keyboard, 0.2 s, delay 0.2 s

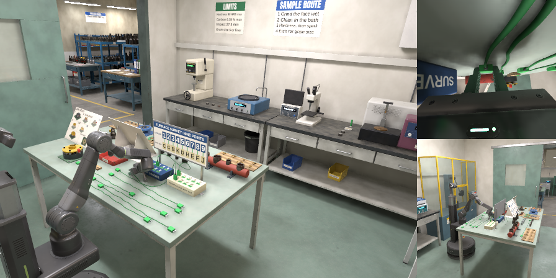R -500 931 1686, -61 57 54, -66 0 -75, 24. Base. Camera 948, 1 36 93, 100 -4 0

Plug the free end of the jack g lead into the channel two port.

> d6 r23 s3 l1 x24
